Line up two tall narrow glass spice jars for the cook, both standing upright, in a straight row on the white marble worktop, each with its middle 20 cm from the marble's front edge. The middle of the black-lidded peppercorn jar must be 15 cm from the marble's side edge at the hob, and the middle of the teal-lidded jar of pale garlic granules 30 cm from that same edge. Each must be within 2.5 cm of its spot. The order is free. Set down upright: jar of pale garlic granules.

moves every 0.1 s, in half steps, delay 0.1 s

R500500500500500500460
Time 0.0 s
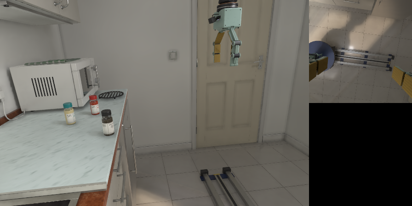C517 R581528485500600500491500600176e617362407

R485502494500500500460
R462504482500500503460
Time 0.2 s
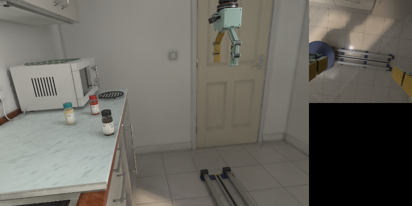C517 R581528485500600500492500600176e617362407

R433508470499500506500
R413510461499500508460
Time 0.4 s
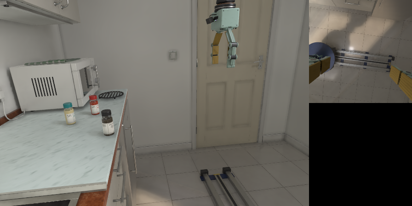C517 R576529482499600500492500600159e615362407

R400512458501500510460
R395512455499500511460
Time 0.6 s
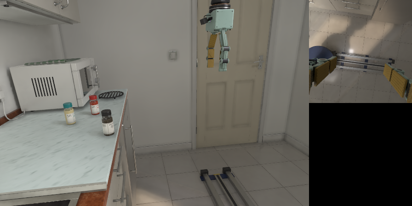C517 R564530477496600500492500600123e609363405

R396510454497500513462
R398510455497500513500
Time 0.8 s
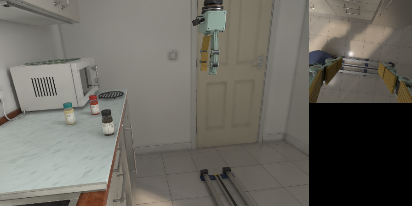C517 R553531472494600500492500600094e605363403

R398512455497498513500
R396512457499498514500
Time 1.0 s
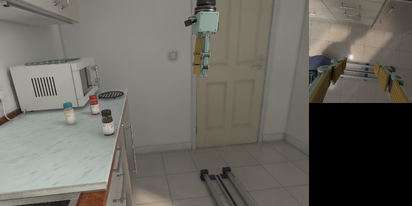C517 R543533468491600499491500600085e600364402

R396512457499500514500
R396512454497500513500
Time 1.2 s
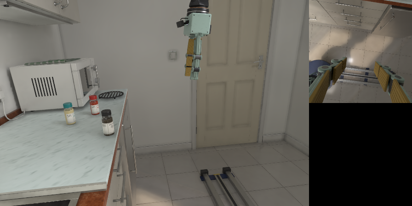C517 R535534464488599500491499600085e598365401

R396512454497500513500
R395512455497500515500
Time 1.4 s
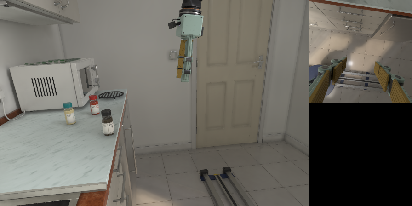C517 R521535458485599499492500600085e590367399

R398512455497500515500
R396510457499500514500
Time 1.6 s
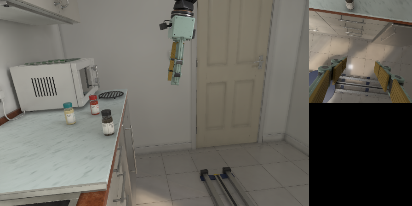C517 R511536454481598499492500600085e585368398

R395512455497500513500
R396512454497500513500
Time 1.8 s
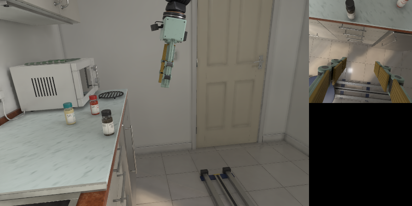C517 R500538449479598498492500600085e580370396

R396512457499500514500
R396512454499498514500
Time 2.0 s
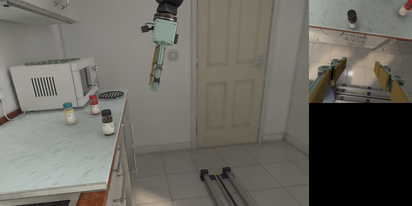C517 R492539446476597498492500600085e577371396

R398514455499498514500
R396516457499500514500
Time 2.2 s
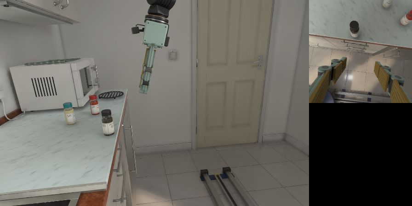C517 R479540440472596498491500600085e569375393

R396518457499500514500
R394520458499500514500
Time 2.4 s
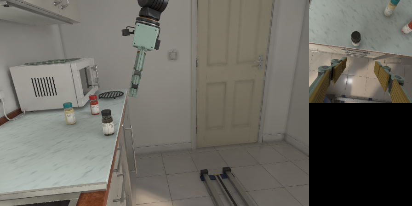C517 R468542435469595498492500600085e564378392

R408522462497500513500
R426522471499500511500
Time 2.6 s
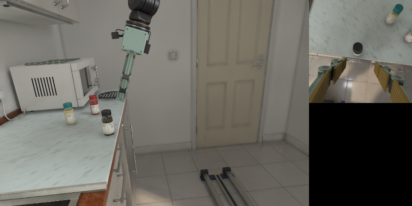C517 R460544432467594497492500600085e561380391

R452516483
R479508494498500507500
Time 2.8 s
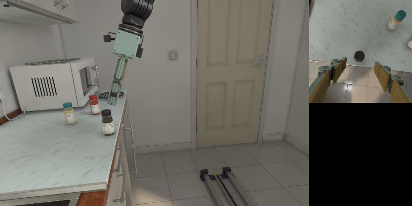C517 R453547429465594497492500600085e555384390

R497500500
hold
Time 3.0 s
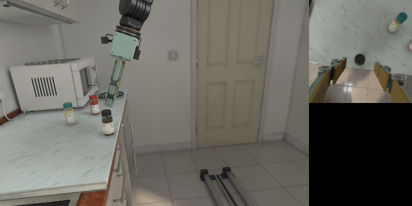C517 R452547429464593497492500600085e554384390

hold
R497518500
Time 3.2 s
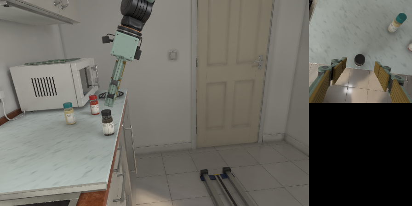C517 R452547429463593496492501600085e555384390

R493544498
R483576496
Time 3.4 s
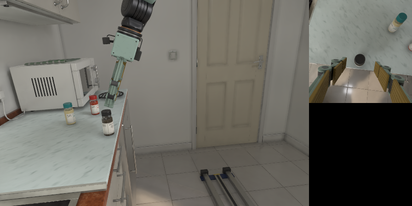C517 R452551429463593496492501600085e553386391

R475596495
R473590496501500502500
